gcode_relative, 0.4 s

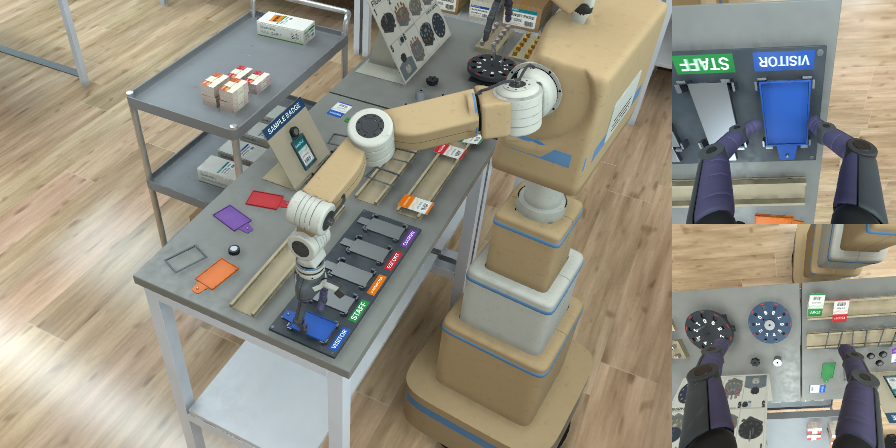R 324 -327 322, 0 0 -100, 0 100 0, 126, tips 0 -74 146, 0 74 147. L 267 654 40, 0 0 -100, -11 99 0, 53, tips 0 35 146, 0 -34 147. Base. Camera -354 1448 1204, 43 -61 -66, -82 -57 0

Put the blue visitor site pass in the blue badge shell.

T2 G91 G1 X-0.2 Y0.4 Z18.5 A0.0 B0.0 C0.0 S53.3
